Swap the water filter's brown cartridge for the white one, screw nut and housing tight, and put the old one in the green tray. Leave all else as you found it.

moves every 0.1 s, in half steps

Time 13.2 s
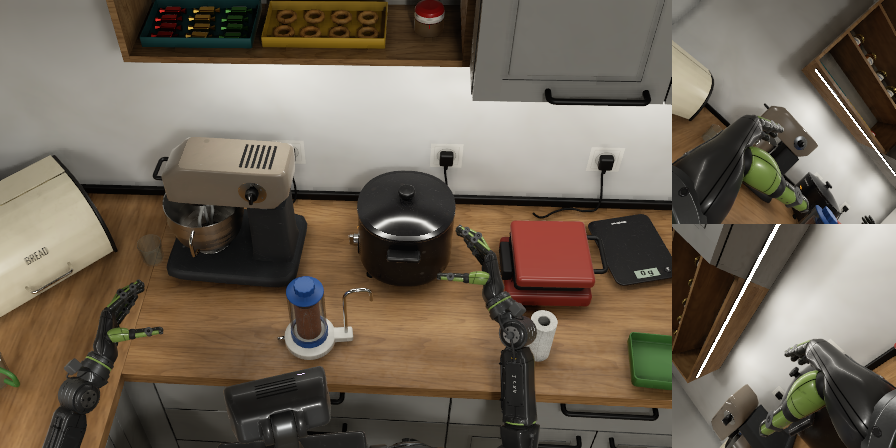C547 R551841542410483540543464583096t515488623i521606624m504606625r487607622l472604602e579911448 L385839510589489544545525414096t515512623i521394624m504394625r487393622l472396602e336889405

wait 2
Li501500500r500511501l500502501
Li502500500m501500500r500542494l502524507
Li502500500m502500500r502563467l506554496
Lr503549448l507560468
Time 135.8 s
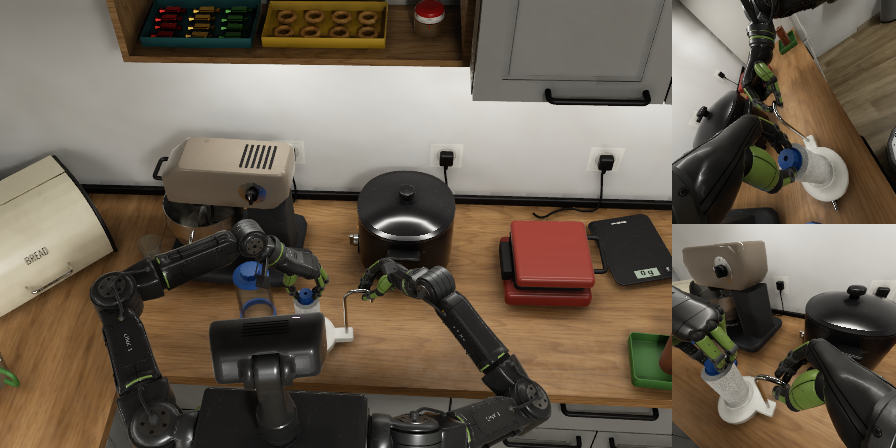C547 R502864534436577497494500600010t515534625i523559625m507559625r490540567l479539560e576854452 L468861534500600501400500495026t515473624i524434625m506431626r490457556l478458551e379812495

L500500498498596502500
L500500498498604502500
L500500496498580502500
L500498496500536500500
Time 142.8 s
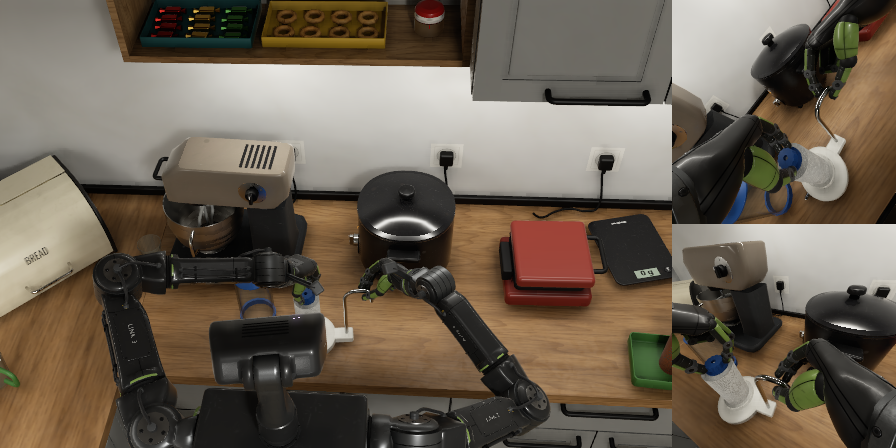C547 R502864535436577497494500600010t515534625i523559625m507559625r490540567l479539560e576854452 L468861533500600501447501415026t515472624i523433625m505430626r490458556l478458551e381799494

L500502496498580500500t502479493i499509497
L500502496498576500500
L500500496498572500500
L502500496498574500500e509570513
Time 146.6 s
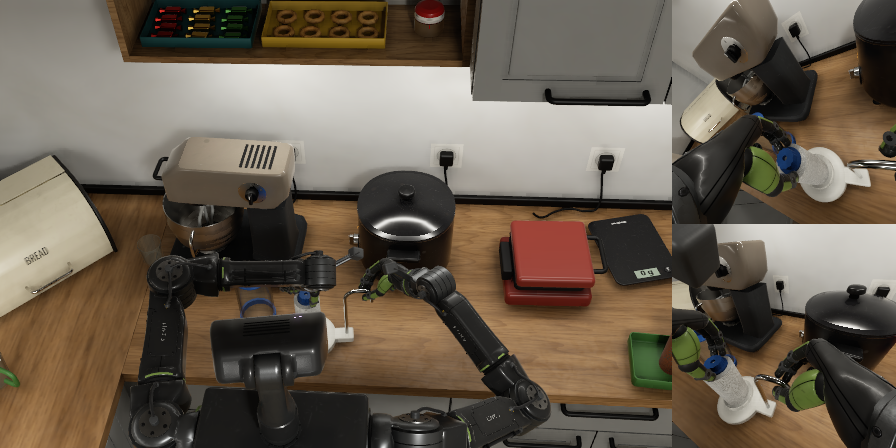C547 R503864534436577496494500600010t515534625i523559625m507559625r490540567l479539560e576854452 L469862533501600501562500422039t515480625i524427625m507426626r490460566l479460559e409807501

L496494498500388502500e602442486
L496494500500388500500
L498494498500388500500e576510487
L496502496498388500500e580502484
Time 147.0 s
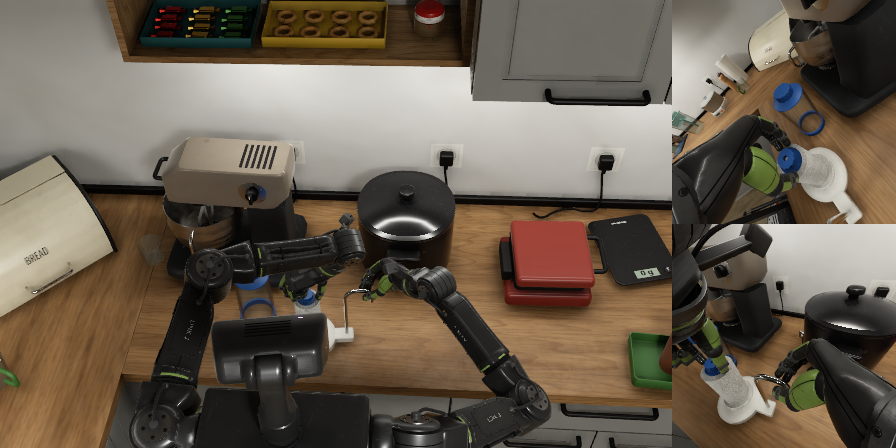C547 R503864534436577497494500600010t515534625i523559625m507559625r490540567l479539560e576854452 L469862533500600500600500493039t515480625i524427625m507426626r490460566l479460559e427802498

L496498498500396500500e572492479
L498496498502436500500
hold
L498498496498498498500
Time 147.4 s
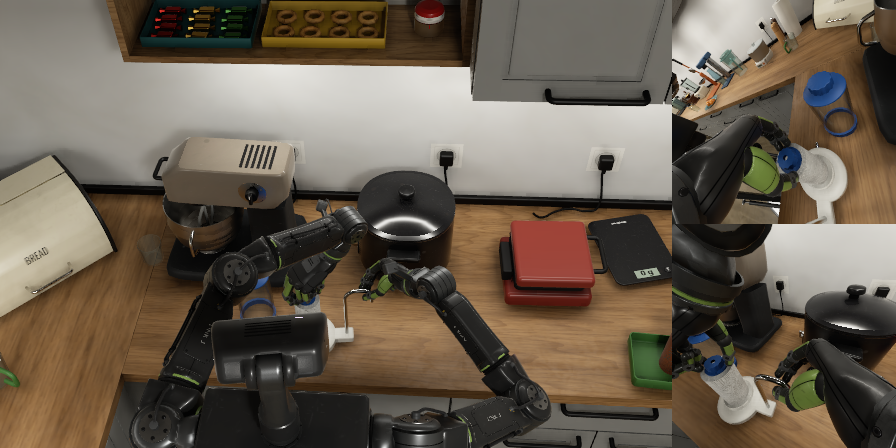C547 R503864534436577497494500600010t515534625i523559625m507559625r490540567l479539560e576854452 L469861533499600501591500542039t515480625i524427625m507426626r490460566l479460559e436801496

hold
hold
Lt500494500i500505500m500506500
hold
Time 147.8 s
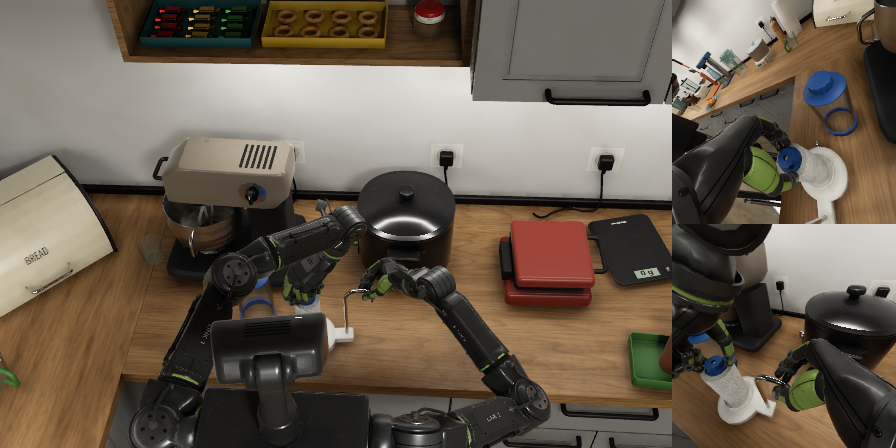C547 R503864534436577497494500600010t515534625i523559625m507559625r490540567l479539560e576854452 L469861533500600500591500542036t515479625i524428625m507428626r490460566l479460559e436801496

Lt500495500i500505500m500506500
L496498498t500499500i500501500m500502500
Lt501487496i499506498m499508497r500500499l500500499
Lt503474491i498512496m499513494r500500497l500500497
L498498498502506500500t503469489i498515496m499517493
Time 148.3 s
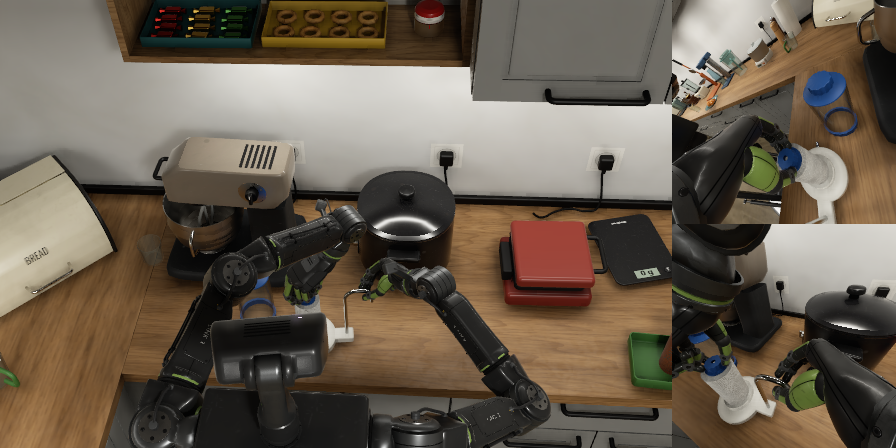C547 R503864534436577497494500600010t515534625i523559625m507559625r490540567l479539560e576854452 L469861533500600500591500542026t515473624i523433625m506430626r490460564l478460558e436801496

L496500496500544500500r500500497l501499498e481494506
L496500496500584500500t502474491i499513497r500500497l501499498e452504515
L496500496500602498500t501479493i499509497m500513495l501499498e436512520
L498498498500606498500r500500497l500500498e437484510
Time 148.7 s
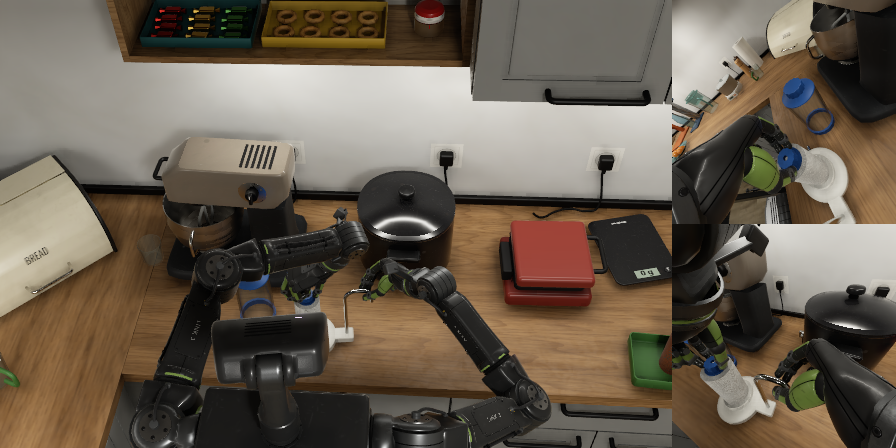C547 R503864534436577497494500600010t515534625i523559625m507559625r490540567l479539560e576854452 L469861533500600500600500492025t515473624i524434625m506431626r490460561l479459555e427801498

L496500498500606500500l500500498
L496500498500606500500r500499497l500500498e432462499
L496500498498606500500
L496500498498606500500r500499498l500499498
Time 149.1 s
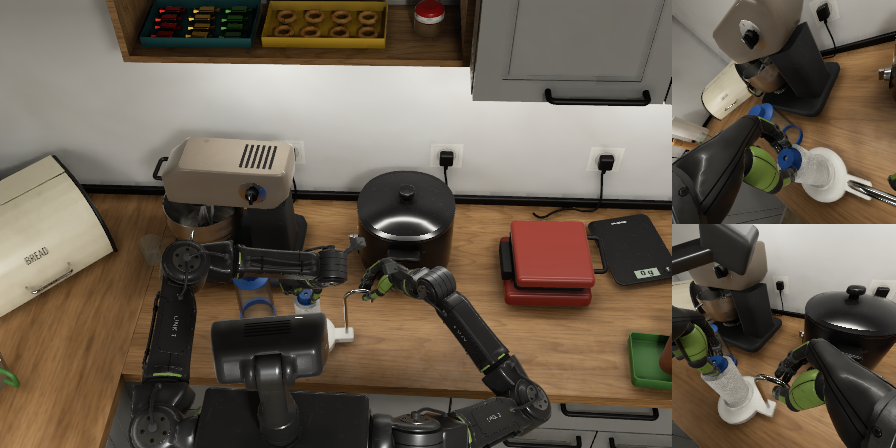C547 R503864534436577497494500600010t515534625i523559625m507559625r490540567l479539560e576854452 L469861533500600500564501424026t515473624i524434625m506431626r490459558l478459552e412794498

L496500498498606498500
L496500498498606498500
L498502498498606498500r500498499
L498502496498604500500e413514481
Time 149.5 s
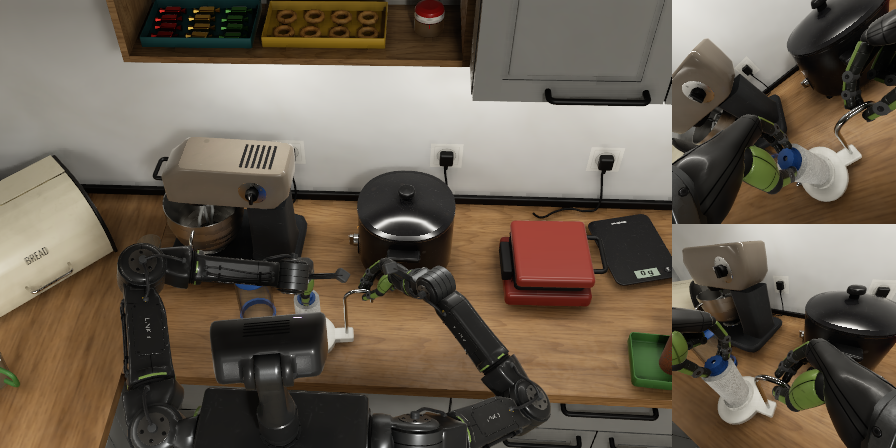C547 R503864534436577497494500600010t515534625i523559625m507559625r490540567l479539560e576854452 L469861533500600500491500400026t515473624i524434625m506431626r490459556l478458551e392795496

L498502496500596498500
L498502498498590498500
L498502498498582500500t501478493i499510498m500514495
L498502498498576500500t501477493
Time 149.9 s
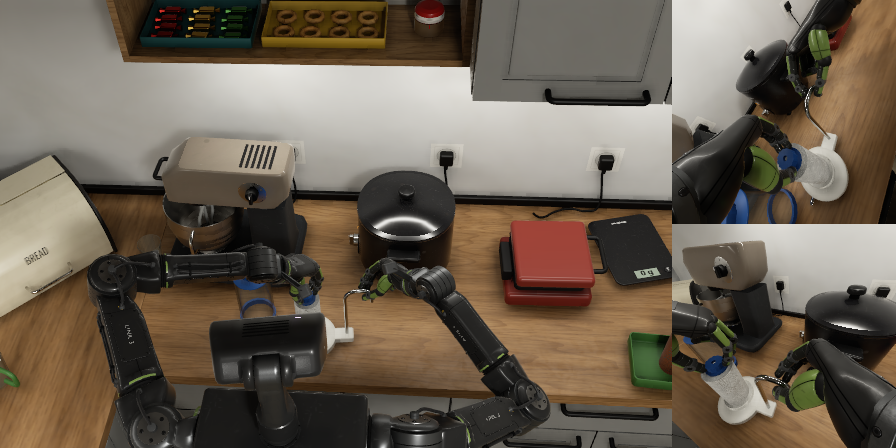C547 R502864534436577497494500600010t515534625i523559625m507559625r490540567l479539560e576854452 L469861533499600501430500428026t515473624i524434625m506431626r490457556l478458551e380798493

L498502498496572498500
L498502498496572500500t501478493
L500500498498574500500t501479493i499508497m500513495e507578513
L500500498498576500500t501481494m500512495e522596518
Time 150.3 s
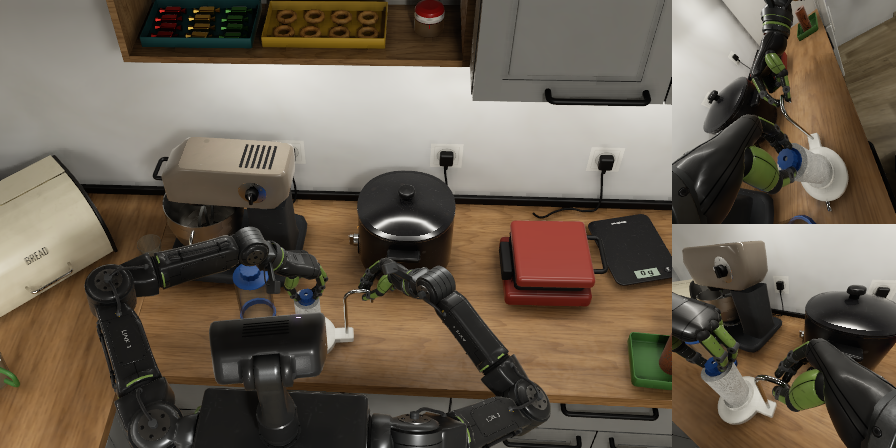C547 R503864534436577497494500600010t515534625i523559625m507559625r490540567l479539560e576854452 L469861533500600501403500475026t514473624i524435625m506431626r490457556l478458551e378809494

L498500498498572500500i499507498m500511496
L500500498498564500500t502480494m500512496
L500500498498558502500t502478493i498509498m499513495
L500500496498556502500
